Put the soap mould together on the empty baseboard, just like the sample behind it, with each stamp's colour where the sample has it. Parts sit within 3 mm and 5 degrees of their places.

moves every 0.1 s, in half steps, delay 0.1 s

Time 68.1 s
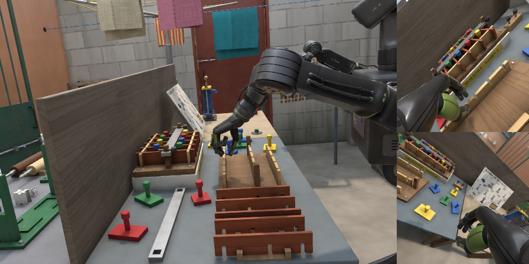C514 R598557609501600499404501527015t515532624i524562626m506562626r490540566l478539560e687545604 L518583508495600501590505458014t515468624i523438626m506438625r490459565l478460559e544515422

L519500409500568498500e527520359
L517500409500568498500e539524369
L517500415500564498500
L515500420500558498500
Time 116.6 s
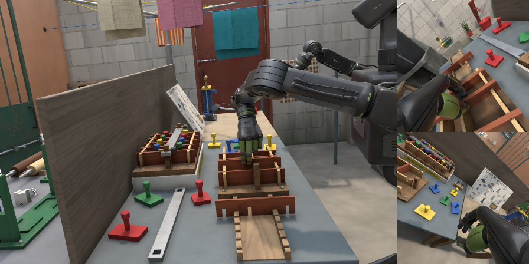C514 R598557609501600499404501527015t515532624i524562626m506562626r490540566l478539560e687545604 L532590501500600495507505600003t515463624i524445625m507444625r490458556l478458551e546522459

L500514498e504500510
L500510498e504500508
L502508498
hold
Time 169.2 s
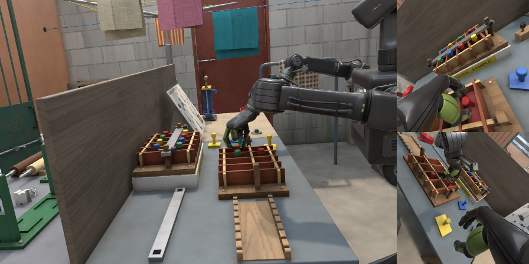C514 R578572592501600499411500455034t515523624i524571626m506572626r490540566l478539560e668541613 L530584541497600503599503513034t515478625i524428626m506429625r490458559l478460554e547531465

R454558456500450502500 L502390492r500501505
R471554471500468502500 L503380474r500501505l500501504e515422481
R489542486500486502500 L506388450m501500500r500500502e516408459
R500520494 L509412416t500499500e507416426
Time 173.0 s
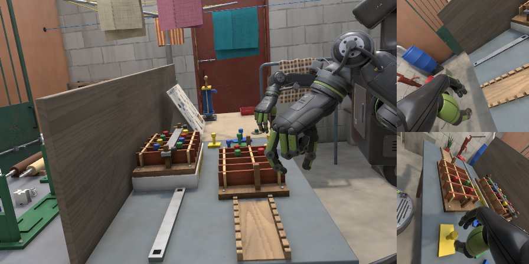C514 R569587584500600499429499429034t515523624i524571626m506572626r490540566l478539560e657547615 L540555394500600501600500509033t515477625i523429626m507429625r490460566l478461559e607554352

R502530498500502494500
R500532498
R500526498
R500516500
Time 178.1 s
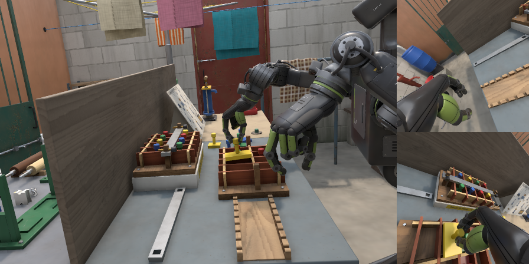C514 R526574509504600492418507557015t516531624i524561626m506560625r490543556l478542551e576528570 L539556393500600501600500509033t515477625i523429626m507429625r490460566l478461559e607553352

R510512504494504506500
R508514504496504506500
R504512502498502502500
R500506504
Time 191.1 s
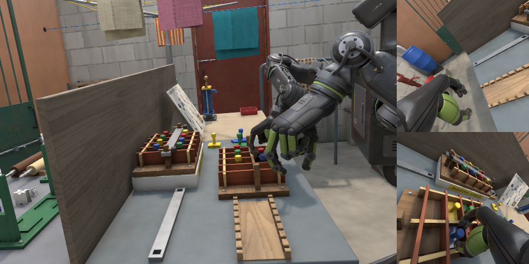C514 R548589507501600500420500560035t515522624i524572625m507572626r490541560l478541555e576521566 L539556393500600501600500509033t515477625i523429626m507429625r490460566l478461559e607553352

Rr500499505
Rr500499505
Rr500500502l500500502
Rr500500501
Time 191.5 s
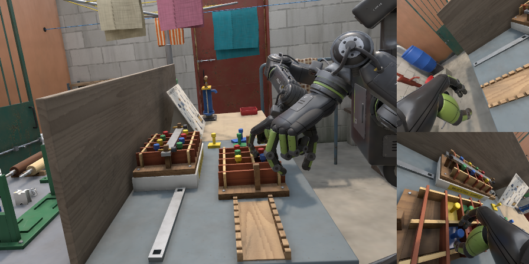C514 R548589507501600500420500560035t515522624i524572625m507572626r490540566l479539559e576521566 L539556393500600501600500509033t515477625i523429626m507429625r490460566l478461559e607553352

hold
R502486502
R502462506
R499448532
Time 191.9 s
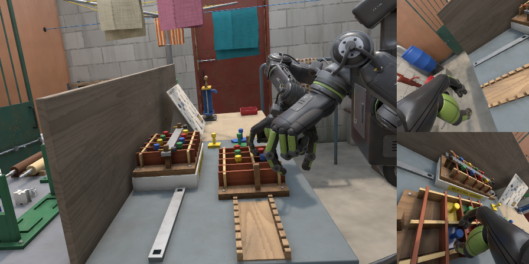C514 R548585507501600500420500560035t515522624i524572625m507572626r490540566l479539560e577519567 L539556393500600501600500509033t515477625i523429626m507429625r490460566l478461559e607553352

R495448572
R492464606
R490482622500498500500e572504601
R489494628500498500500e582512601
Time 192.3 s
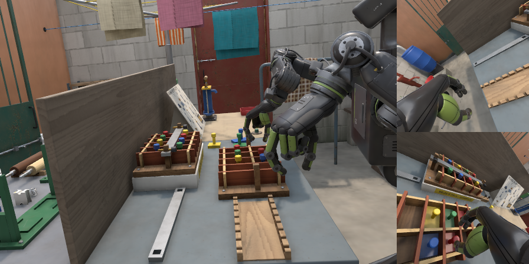C514 R546578527501600500420500560035t515522624i524572625m507572626r490540566l479539560e590517585 L540556394500600501600500509033t515477625i523429626m507429625r490460566l478461559e607553352

R489496628e587520593 L500498500
R489498628e589526583
R491500628500500500500e589532571
R491500630e590530559
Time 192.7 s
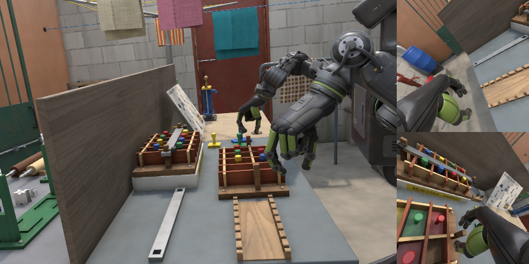C514 R543577555501600499419501559035t515522624i524572625m507572626r490540566l479539560e609523603 L539556393500600501600500509033t515477625i523429626m507429625r490460566l478461559e607553352

R489500630500498500500e584528547
R489498630e577528537
R489500628e567528528
R490510622e557528522
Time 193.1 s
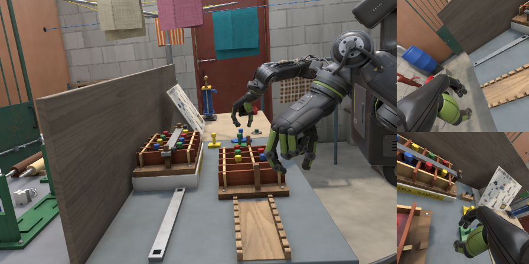C514 R541577583501600499419501558035t515522624i524572625m507572626r490540566l479539560e626529612 L539556393500600501600500509033t515477625i523429626m507429625r490460566l478461559e607554352

R490522612e543526516
R493532586e532522511
R496540550e518518507
R499532520e504512502
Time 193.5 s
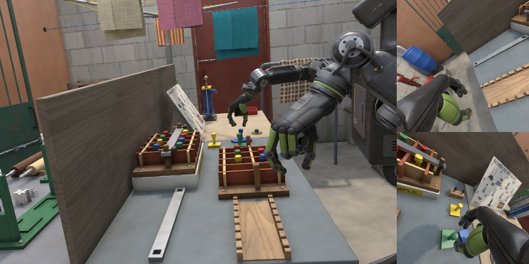C514 R539584602501600499419501558035t515522624i524572625m507572626r490540566l479539560e632534614 L539556394500600501600500509033t515477625i523429626m507429625r490460566l478461559e607553352

R500516506e500504500
R500502500500500502500
hold
hold
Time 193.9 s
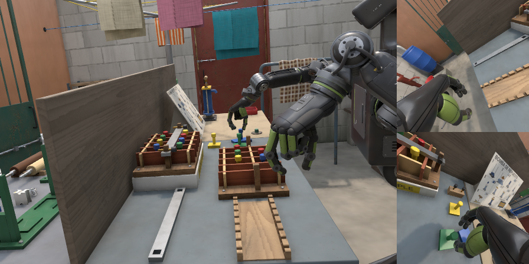C514 R539586602500600499419501558035t515522624i524572625m507572626r490540566l479539560e633535614 L540556393500600501600500509033t515477625i523429626m507429625r490460566l478461559e607554352

R498516500
R498532500
R500536500
R500528500
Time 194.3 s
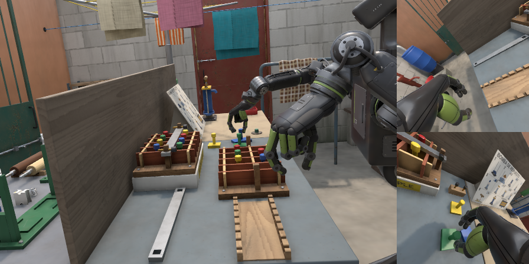C514 R539593602500600499419501558035t515522624i524572625m507572626r490540566l479539560e632536614 L539556394500600501600500509033t515477625i523429626m507429625r490460566l478461559e607554352

R500516500
hold
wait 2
Rt500505500i500496501m500494500
hold
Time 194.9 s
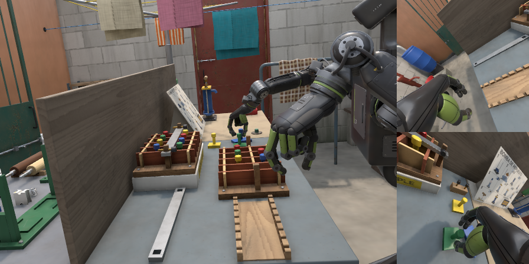C514 R539594602500600499419501558035t515522624i524572625m507572626r490540566l479539560e632537614 L539556393500600501600500509033t515477625i523429626m507429625r490460566l478461559e607554352

Rt500505500i500495500m500494500
Rt500505500i499493500m500494500
Rt500504500i500493500m500494500
Rt500504500i500494500m500494500
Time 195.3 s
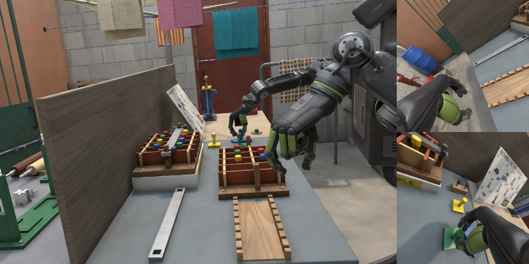C514 R539594602500600499419501558021t515528625i524565626m507563626r490540566l479539560e632537614 L539556393500600501600500509033t515477625i523429626m507429625r490460566l478461559e607554352

Rt500505500i500493500m500494500
Rt500501499i500497499m499498499
Rt500506498i499497498m499497498l500500499
Rt501511497i499496498m499496497r500500497l500500497
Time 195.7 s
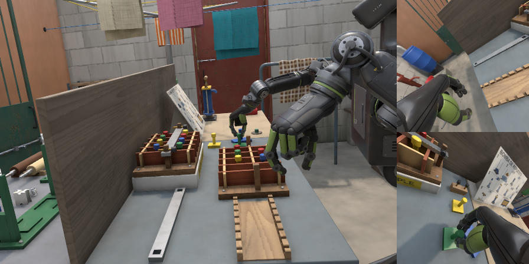C514 R539594602500600499419501558017t515528625i524560626m506560626r490540566l479539560e632537614 L539556393500600501600500509033t515477625i523429626m507429625r490460566l478461559e607554352

Rt501514496i499495498m500495497l501500497
Rr500500497
Ri499494498m500494498r500500497l501501498
Rt500511497l501501498
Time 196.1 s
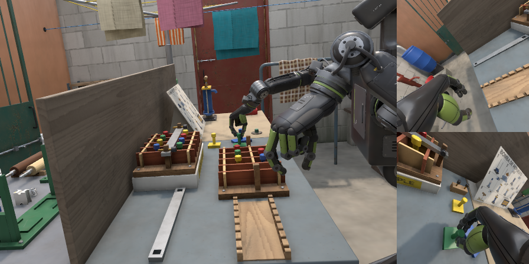C514 R539594602500600499419501558015t516531624i524560625m506560625r490540562l479540556e632537614 L539556393500600501600500509033t515477625i523429626m507429625r490460566l478461559e607554352

R500486500r500500497l500500498
R500464500r500500497l500500498
R500436498
R500410496r500501497l500501498
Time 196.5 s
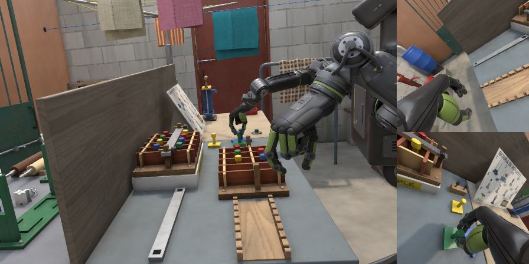C514 R539589602500600499419501558015t515531624i524560625m506560626r490540559l479540554e632535614 L539556394500600501600500509033t515477625i523429626m507429625r490460566l478461559e607554352

R503396478e494464494
R504396454498500498500e482458489
R503414426r500501499l500501498e471456485
R504446402e461460481
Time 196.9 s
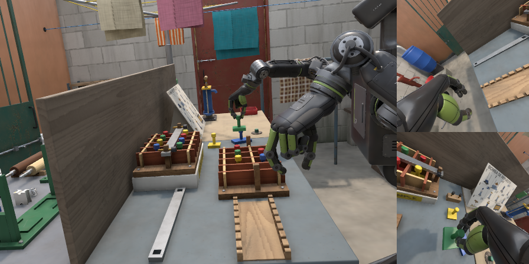C514 R540568595500600498419501558015t515531624i524560625m506560626r490541557l478541552e629527612 L540555394500600501600500509033t515477625i523429626m507429625r490460566l478461559e607553352

R506470388498500498500e453464476
R506488382t501511497r499501499e447468474
R506496380498500498500e439468468
R506500380e435464460
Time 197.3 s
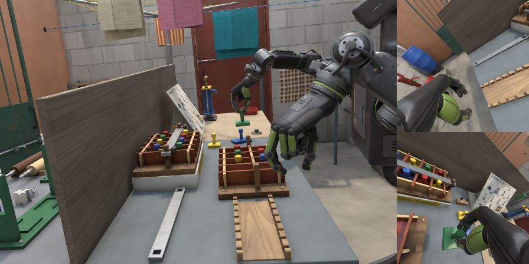C514 R541562570501600498419502558015t515531624i524560625m506560626r490542556l478542551e618519606 L539555393500600501600500509033t515477625i523429626m507429625r490460566l478461559e607553352

R506498382496498498500
R506498382
R506500380496500498500
R506498382e431466427
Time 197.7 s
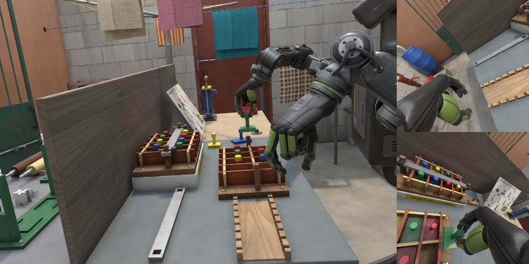C514 R542562544502600496419504558015t515531624i524560625m506560626r490542556l478542551e602513594 L539556393500600501600500509033t515477625i523429626m507429625r490460566l478461559e607553352

R506498382498498498500e435466420
R506498382496498498500e439472414
R506500384
R508504386
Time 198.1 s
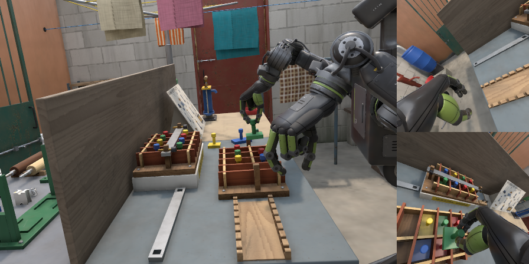C514 R544562517504600495418506557015t515531624i524560625m506560626r490542556l478542551e589506575 L539556393500600501600500509033t515477625i523429626m507429625r490460566l478461559e607553352

R508518394498500498500
R505532406496498498500
R504542432
R503544466e481514461
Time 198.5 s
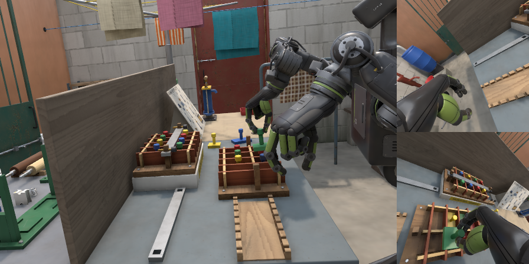C514 R545567495505600494418508557015t515531624i524560625m506560626r490542556l478542551e579508558 L539556393500600501600500509033t515477625i523429626m507429625r490460566l478461559e607553352

R500532490
hold
hold
R502498502
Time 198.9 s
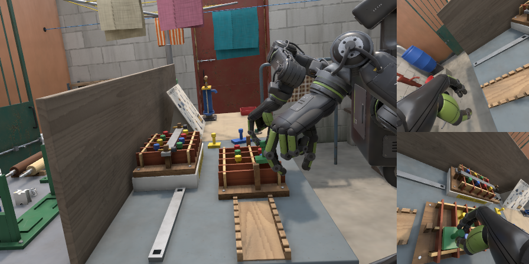C514 R545573492505600493418508557015t515531624i524560625m506560626r490542556l478542551e578509556 L539556393500600501600500509033t515477625i523429626m507429625r490460566l478461559e606553352

hold
R502504502
R506514502500498498500
R506520502
R504516502
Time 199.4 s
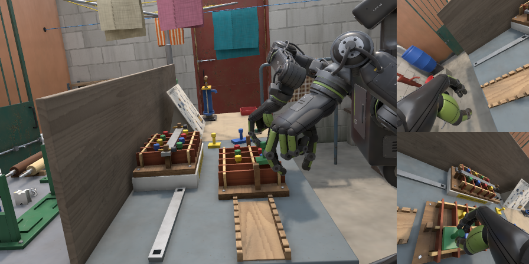C514 R546575492506600493418509556015t515531624i524560625m506560626r490542556l478542551e577511556 L539556393500600501600500509033t515477625i523429626m507429625r490460566l478461559e606553352

R500510504
R496504508
R496502508
R500504504502500502500
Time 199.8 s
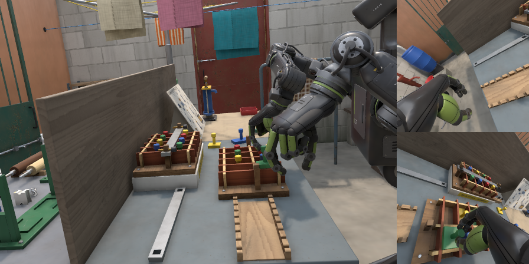C514 R545577493506600493418509556015t515531624i524560625m506560626r490542556l478542551e577512557 L539556393500600501600500509033t515477625i523429626m507429625r490460566l478461559e606553352

R504510498506500504500
R508518492510500506500
R508526492510500508500
R504534496
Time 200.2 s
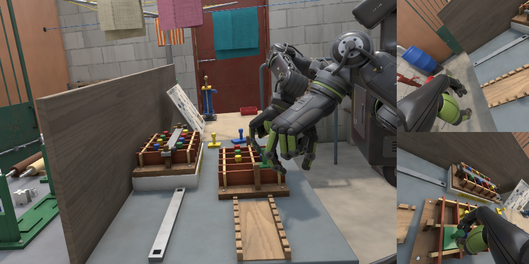C514 R546582492502600499417502556015t515531624i524560625m506560626r490542556l478542551e576512552 L539556393500600501600500509033t515477625i523429626m507429625r490460566l478461559e606553352

R502534500
R500530504
R500522502
R500514502
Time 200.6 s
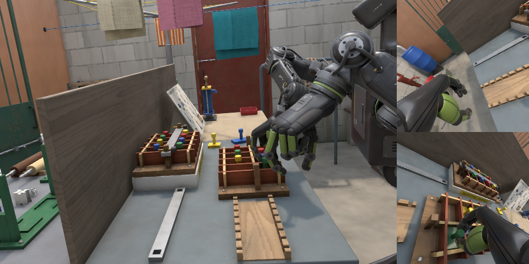C514 R546589492501600499417501556015t515531624i524560625m506560626r490542556l478542551e574516551 L539556393500600501600500509033t515477625i523429626m507429625r490460566l478461559e606553352

R502506502
R502502502
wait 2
Rt500508498i499496499m500495498r500501500
Rt500503499i500499499m500498499r500501500
Rt500499500i500501500m500501500r500499500
Rt500497500i500503500m500503500r500499500
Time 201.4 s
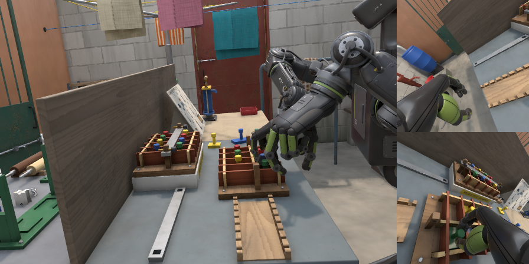C514 R546589492501600499417501556016t515529624i524560625m506561625r490543556l478542551e574516551 L539556393500600501600500509033t515477625i523429626m507429625r490460566l478461559e606553352

Rt500495500i500505500m500505500
Rt500491500i500511500m500512500r500499504l500499504
Rt500494500m500509500l500499503
Rt500497500i499506500r500499507l501498506
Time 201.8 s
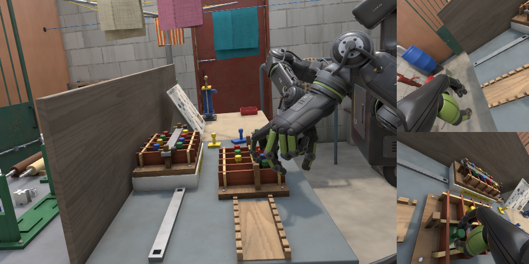C514 R546590492501600499417501556034t515522624i524570625m506571625r490541559l478541553e574516551 L539556393500600501600500509033t515477625i523429626m507429625r490460566l478461559e606553352

Rm500501500l500500503
Rt500501500r500500504l500500503
Rr500500502l500500502
Rr500500502
hold
